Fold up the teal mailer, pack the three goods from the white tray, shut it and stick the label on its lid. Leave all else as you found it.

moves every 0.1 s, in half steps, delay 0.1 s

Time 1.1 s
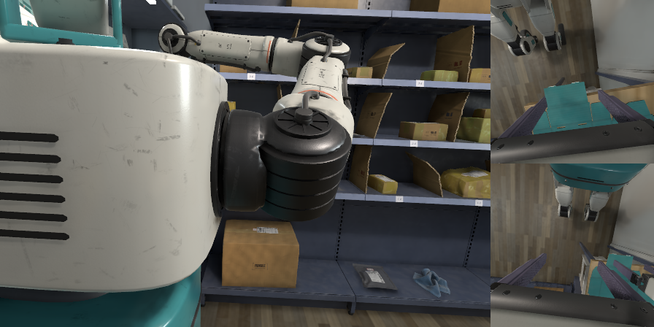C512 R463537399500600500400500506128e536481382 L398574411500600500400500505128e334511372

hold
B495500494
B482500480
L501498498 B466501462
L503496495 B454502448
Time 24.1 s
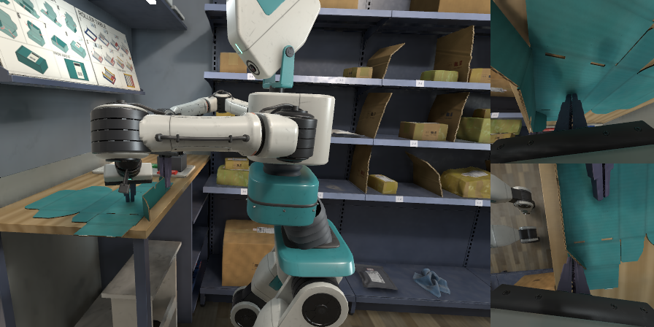C512 R424583500501600499404501529003e474499556 L406583465473575561408499461003e451514356

R457500449501526503500
R480500438499524502500
R500502429500524500500
R517502440500524500500
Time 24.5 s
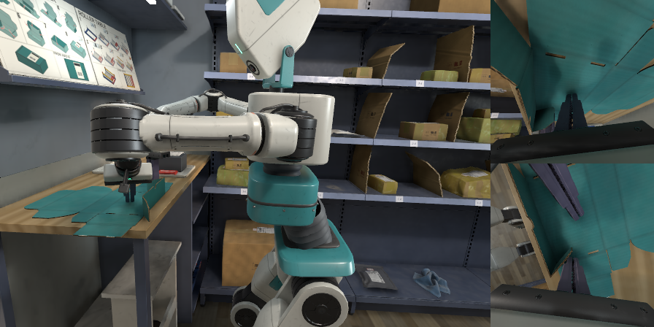C512 R417582488500600500411501547003e465498545 L406583464473575560408499461003e451514356

R525500457500524500500
R521502475
R509498489500504500500
R486472515
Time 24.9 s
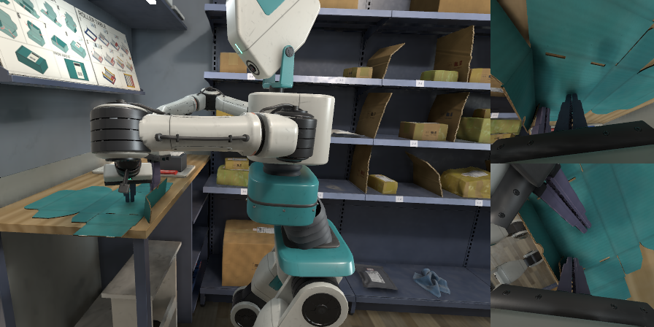C512 R422582480500600500418500558003e463496540 L406583464473575561408499461003e451514356

R470446533498500499527
R475446532
R487460520500504500500
R485468524500516500500
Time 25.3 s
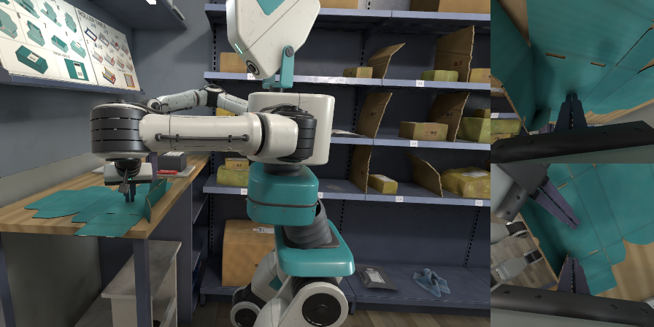C512 R418572485500600499419500558013e465494542 L406583464473575560408499461003e451514356

R475474536500530500500
R465492547501544498500e505492503
R458510551503556499500
R456518555502562501500
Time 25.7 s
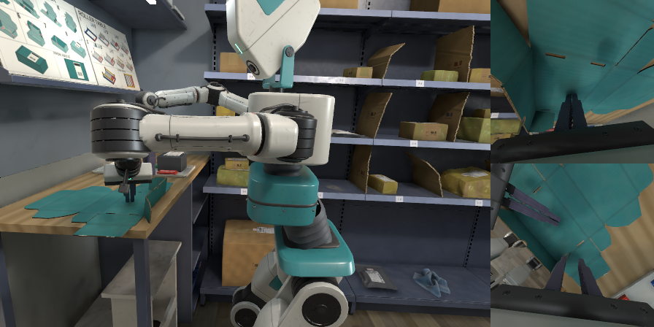C512 R412568493500600500438500578030e467491543 L406583464473575561408499461003e451514356

R456522557502564501500
R455522556502562501500
R454524554502558501500
R446534551500546500500
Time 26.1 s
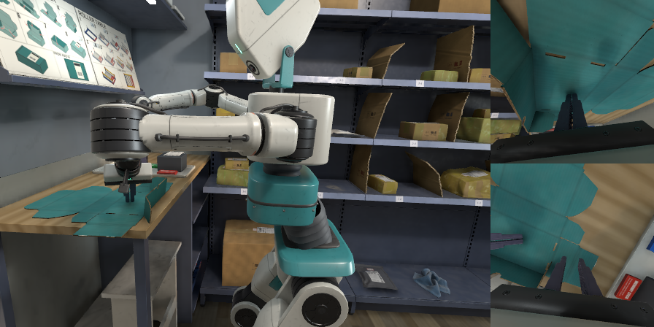C512 R403572505500600501481499598030e466494544 L406583464473575561408499461003e451514356

R439546547500530500500
R448546533502514501500
R461536520502504501500
R477520509
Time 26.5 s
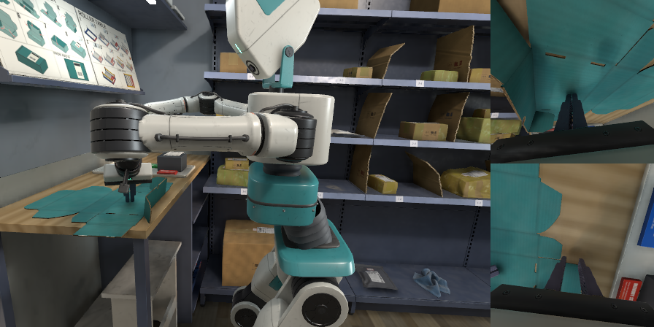C512 R392580514501600501501499600030e461501539 L406583464473575561408499461003e451514356

hold
hold
hold
hold
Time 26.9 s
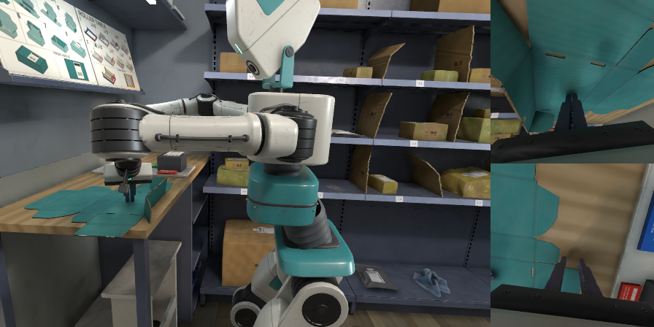C512 R390582514500600501501499600030e460503537 L406583464473575561408499461003e451514356

R492516497
R490526494
R494524491
R496514491
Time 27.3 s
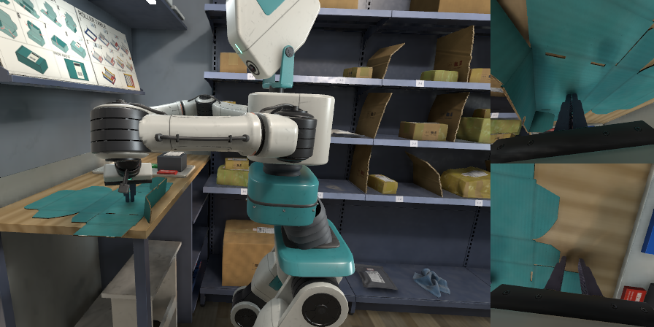C512 R389585513500600501501499600030e459504536 L406583464473575561408499461003e451514356

R499508487
R499508483
R498506485
R499504490
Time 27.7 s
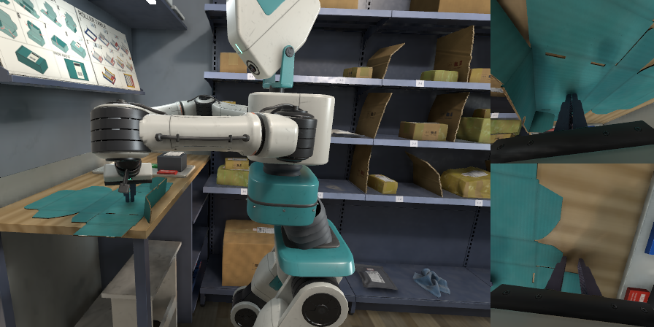C512 R389585512500600502501498600028e459505535 L406583464473575560408499461003e451514356

R499498490
R499492490
R499484487
R498476485
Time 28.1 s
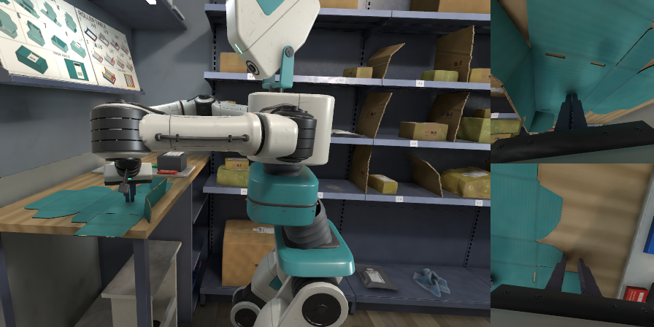C512 R389584512500600502501498600028e459504534 L406583464473575560408499461003e451514356

R498472480
R499472476
R498472470
R496472465
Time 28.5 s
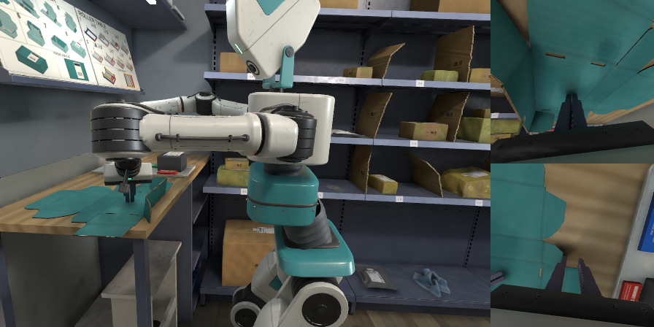C512 R389578510500600503501497600028e459501533 L406583464473575560408499461003e451514356

R499472468
R498478477496498500506
R499500487491498499500
R498522492484500499508e503510514
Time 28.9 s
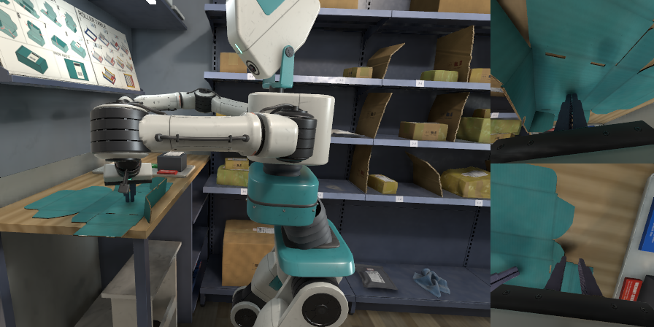C512 R389572504500600500500500600030e458499531 L406583464473575561408499461003e451514356

R497532493478502500500
R497534493480500502500
R499542494488500500500
R498544496496500500500
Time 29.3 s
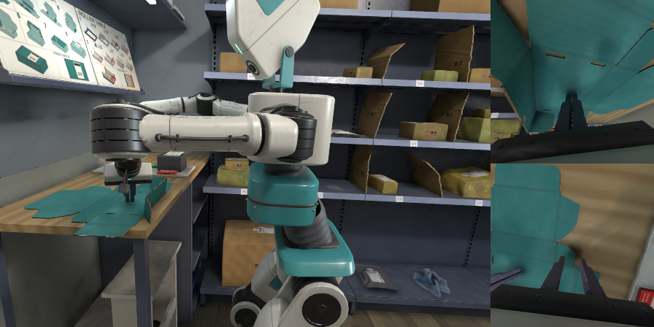C512 R389578503500599487501513599038e459502535 L406583464473575561408499461003e451514356

R498530496
hold
R497502501
hold
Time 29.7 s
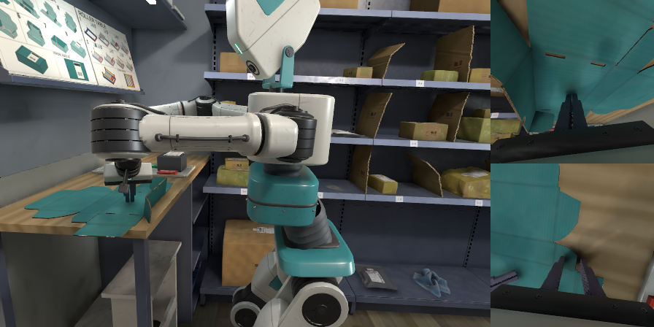C512 R389583502500599486501514599038e459505536 L406583464473575561408499461003e451514356

hold
hold
R497498486
R497488472
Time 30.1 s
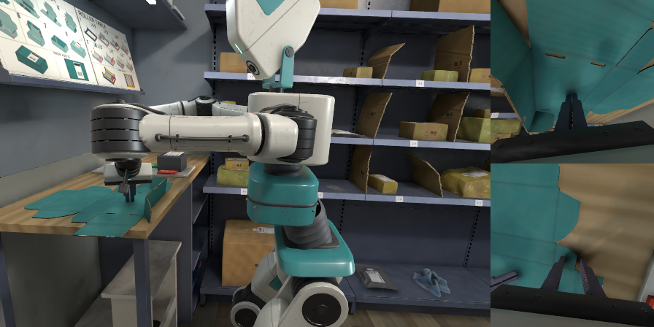C512 R389583502500599486501514599038e459505536 L406583464473575561408499461003e451514356

R498470463
R496458457
R497462438
R497474434
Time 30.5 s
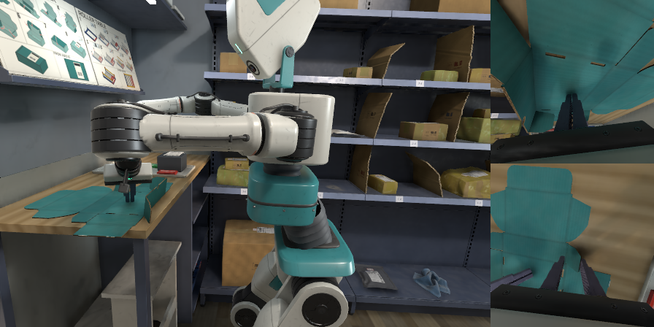C512 R389575494500599486501514599038e458502532 L406583464473575560408499461003e451514356

R496490436
R497506441
R497524446
R497536453
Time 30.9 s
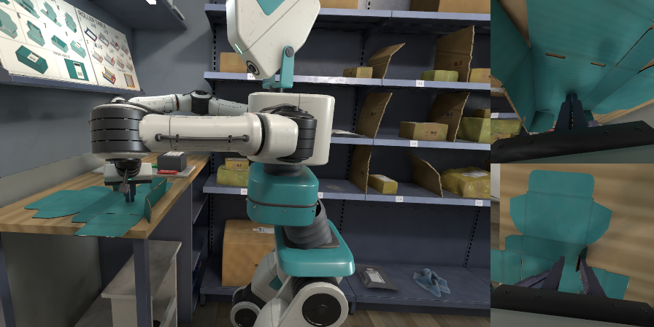C512 R389574480500599486501514599038e456501524 L406583464473575561408499461003e451514356

R496546465
R498544480
R497504505
R498460529
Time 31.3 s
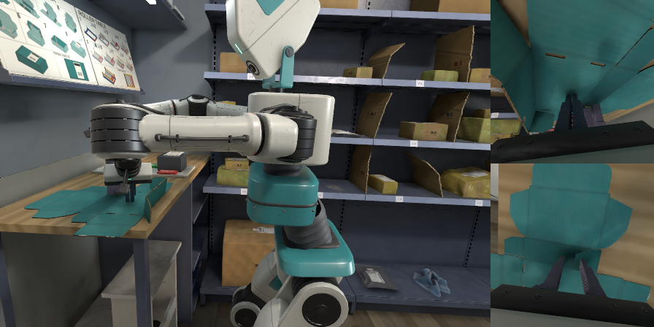C512 R389582473500599486501514599038e454505519 L406583464473575561408499461003e451514356

R498450551
R499470561501500498495
R496496552507500497500
R491518537515500495500
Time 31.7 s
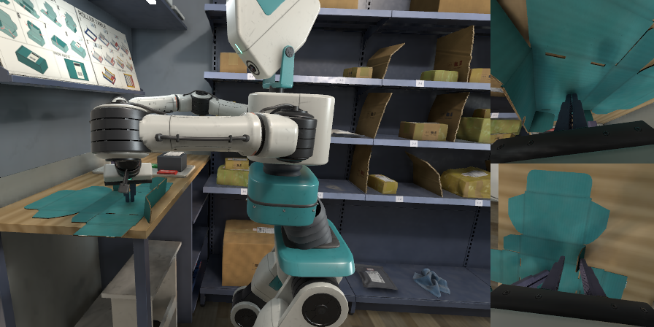C512 R388573484500599487501513599038e456501525 L406583464473575560408499461003e451514356

R490528527520500494495
R492526523518500495500
R492516516511500498495
R496508507
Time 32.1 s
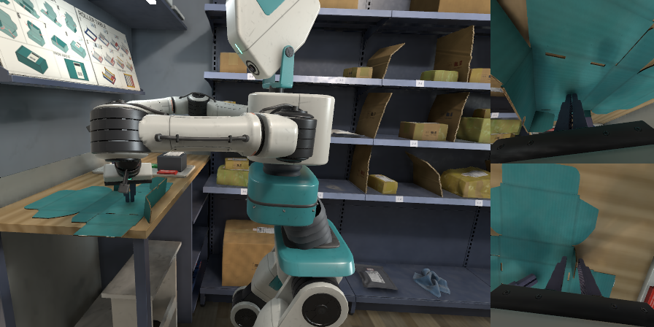C512 R387578490504600499501501600023e454503519 L406583464473575561408499461003e451514356

R497504501500500500495
hold
R497502501500500500495
hold
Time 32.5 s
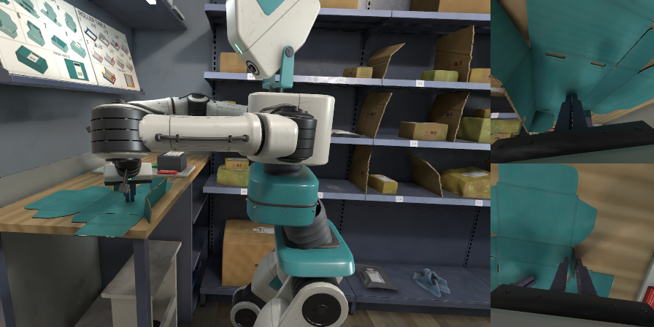C512 R387578490504600500501500600013e454504518 L406583464473575561408499461003e451514356

R497502501500500500496
hold
R497502501500500500497
hold
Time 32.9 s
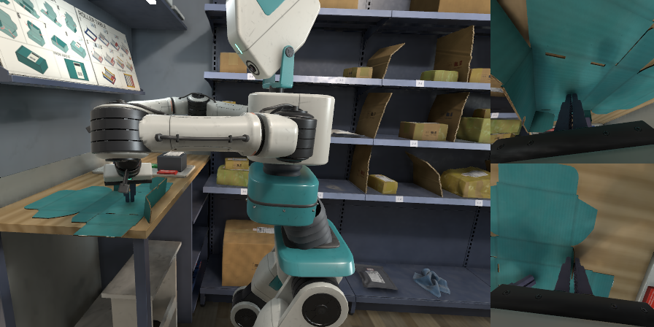C512 R387578490503600500501500600003e454504518 L406583464473575561408499461003e451514356

R498502503500500500497
hold
hold
R498502503501500498505
hold
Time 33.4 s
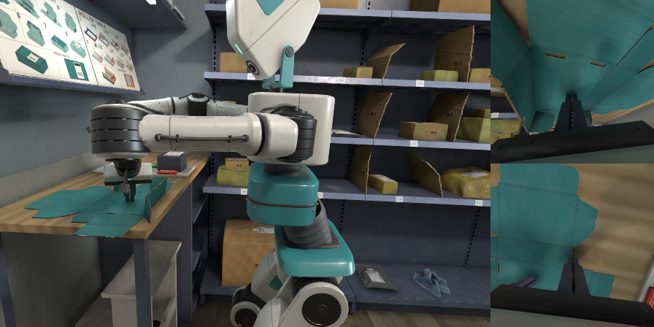C512 R387578490503600499501500600002e454504518 L406583464473575561408499461003e451514356

hold
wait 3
R502498504501500513500
R508494503503500525500e529450573
R512494503502500527500
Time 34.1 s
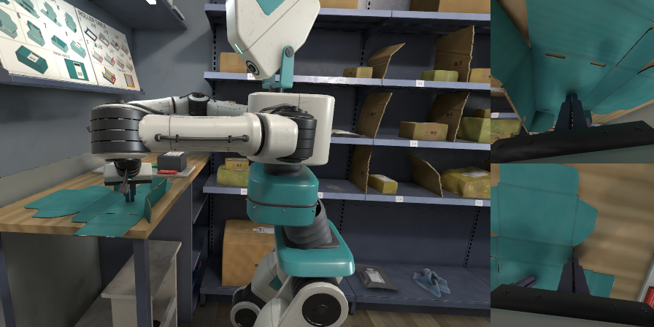C512 R387578490499600500501500600002e455502522 L406583464473575561408499461003e451514356

R514494504500500522500
R513496501499498521500
R515496502500498522500
R521496501502500523500
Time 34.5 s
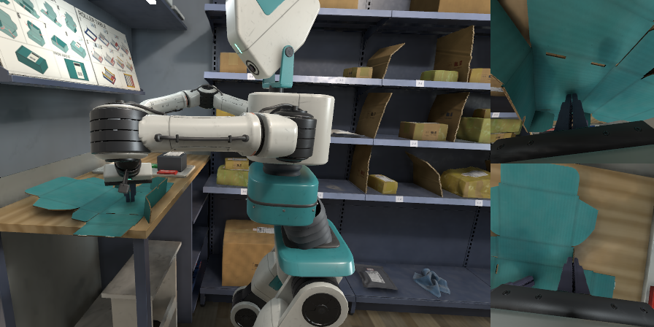C512 R389576490478598500502500600002e461493535 L406583465474575561408500461003e451514356

R528498501502500527500
R533504500500498526500
R537510498500496519500
R539518494500496512500e515514529
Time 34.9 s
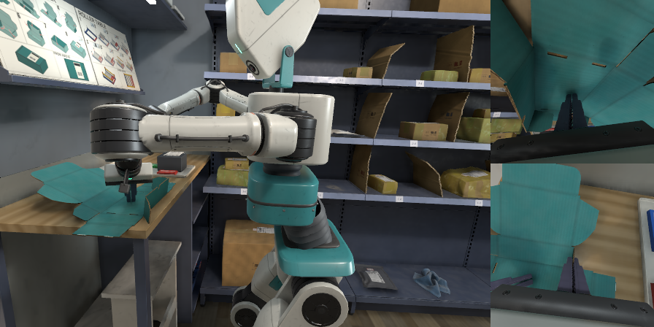C512 R393575491456590501503500600002e468488544 L407583465474575561408500461003e451514356

R539526494500498504500e508522524
R539534494500496500505
R537542495500496500500
R534546495501496498500
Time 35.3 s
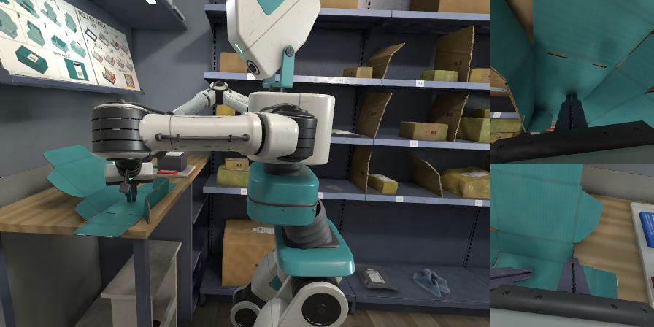C512 R399575491445584501503500600003e471490549 L407583465474575561408500461003e451514356

R528546497502496497500
R518540497
R509530496499498494500
hold
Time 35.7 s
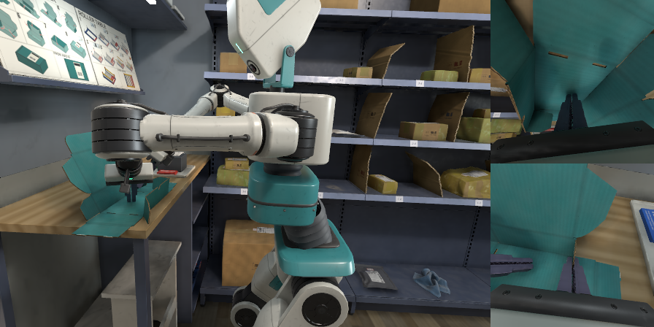C512 R403580491442582501502500600003e472492551 L407583465474575561408500461003e451514356

R504520498502498494505
hold
hold
hold
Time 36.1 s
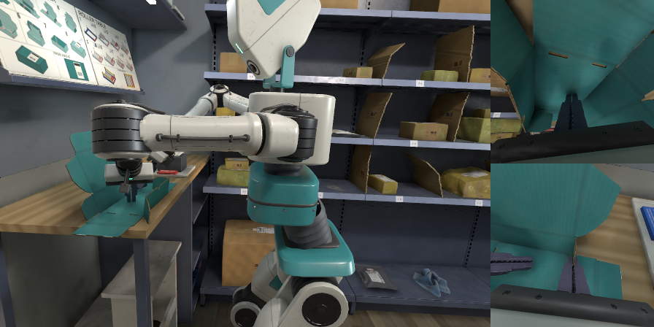C512 R403580491443582501502500600002e471493551 L407583465474575561408500461003e451514356

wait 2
L496512495
L495496492495498497523
L497488479
L498482466500500500531
L501478439
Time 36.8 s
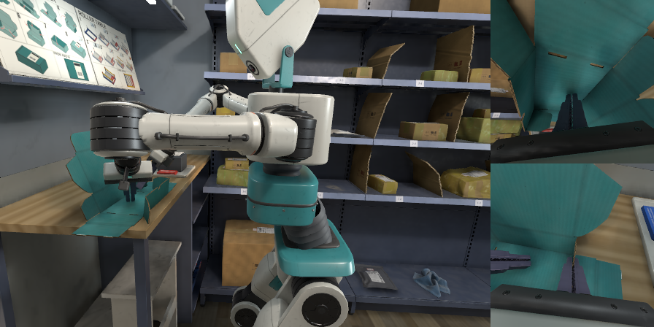C512 R404580491443582501502500600003e471492551 L406582463475577559408500460003e451513355

L500472415500500500538
L493466403504504498500
R501516498500498496505 L487464402509508494505e549506427
L473462405517512487500
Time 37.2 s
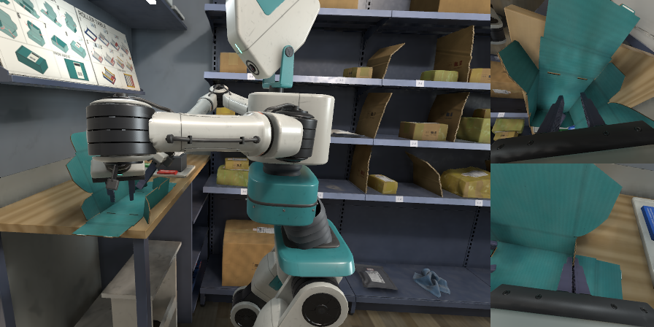C512 R404580491443582501502500600002e471492551 L407575445476576560408501462041e459512340

L462458411526518481500
L453460421529522481500
L449462432530522483500
L445470453523518486500
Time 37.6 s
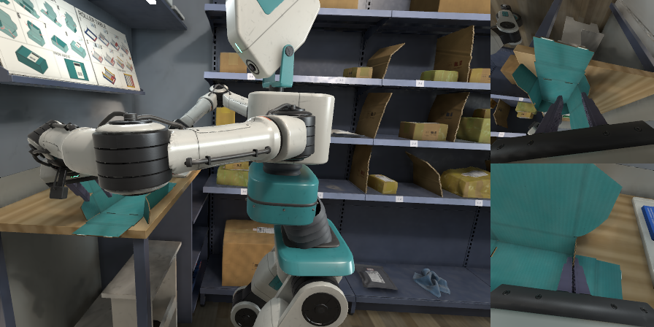C512 R404580491443582501502500600002e471492551 L399566425492566575405518474046e466519332

L437480472515512491500
L441494496509510494500
L461516527502510497500
L482536558499512502500
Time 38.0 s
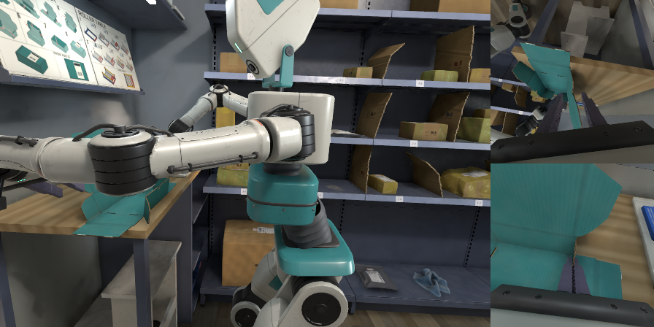C512 R404580491443582501502500600002e471492551 L387561418506555584405528489046e456523346

L507552578497514501500
L523558586498514499500e488520549
L529558585499514502500
L528550572499512502500
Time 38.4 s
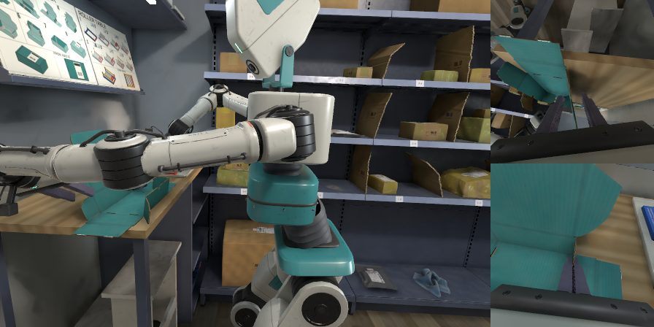C512 R404580491443582501502500600002e471492551 L388570433515555582404528499046e450526361

L521536553500508500500
L510522533498504499460
L503512514498502499460
L501504503500500500460
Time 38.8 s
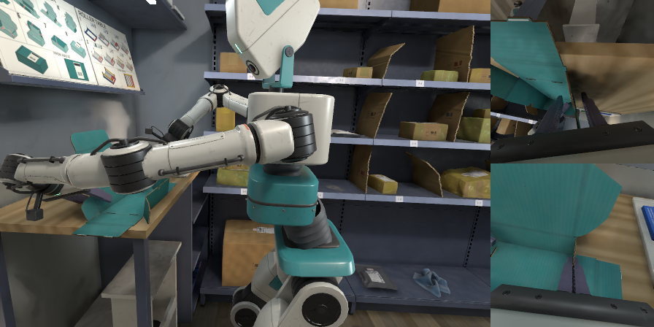C512 R404580491443582501502500600002e471492551 L393578446521555581404528506046e449530368

hold
L497500498500500500475
L497500501
hold
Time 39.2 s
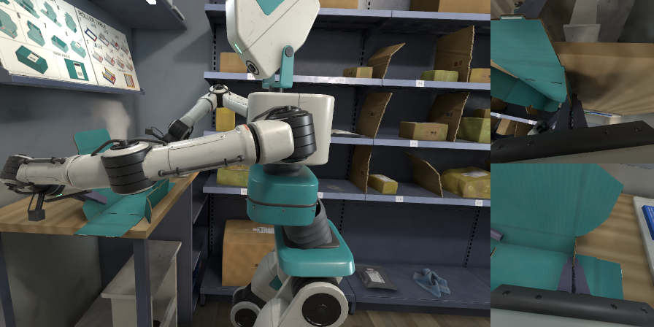C512 R403581490443582501502500600003e471493551 L393578446521555581404529506003e449531368

R501510498
hold
hold
R500500500500500500500
hold
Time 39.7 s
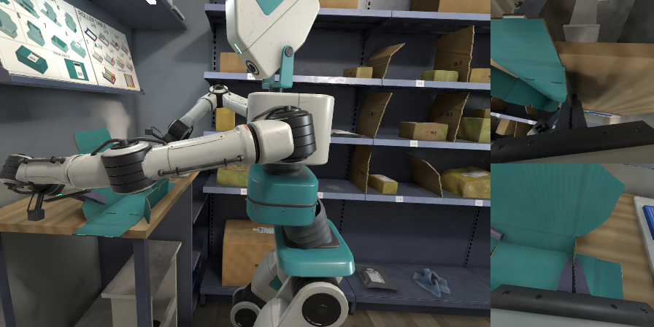C512 R404581490443582501502500600002e471493551 L393578446521555581404529505002e449531368

hold
R498502499
R498502499500500500515
hold
hold
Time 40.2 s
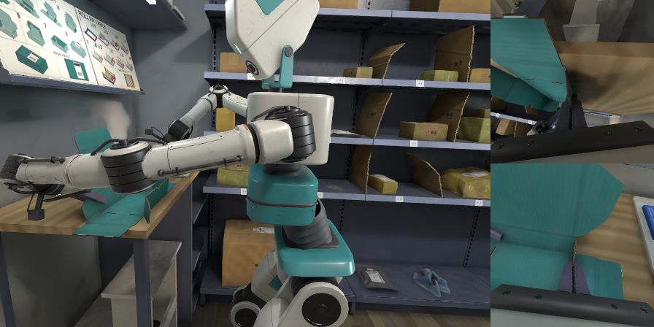C512 R403581491443582501502500600002e471493551 L393578446521555581404528505002e449530368

hold
hold
hold
hold
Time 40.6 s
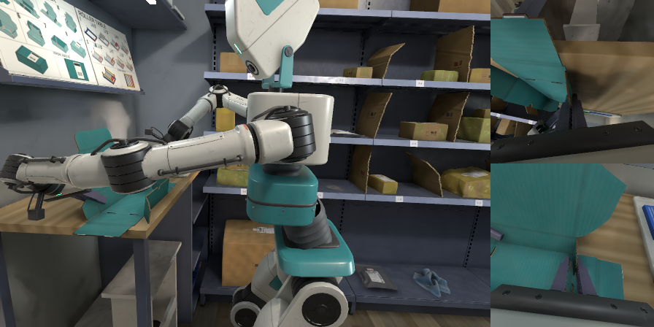C512 R403581490443582501502500600017e471493551 L393578446521555581404528506002e449530368

hold
R503496499 L500502500501500506500
R507484500501498498500 L503502499502500520500
R510464499 L506500499502500534500
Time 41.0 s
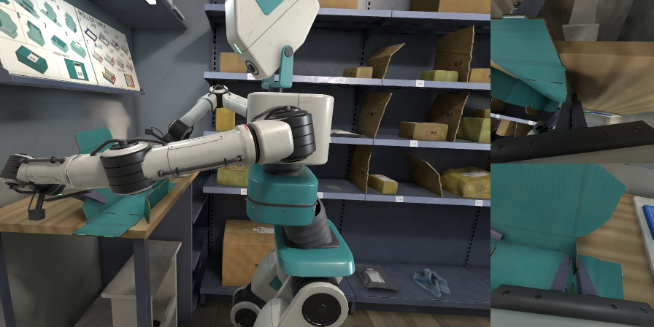C512 R404581490444583501502500600017e471493551 L393578446519556581403526506002e449531367

R517432499 L511500498502500542500
R521412504501496498511e539454518 L507500497502500537500
R517418518504482493500 L491502499500502522500
R508442536508466491524 L470502502500500507500
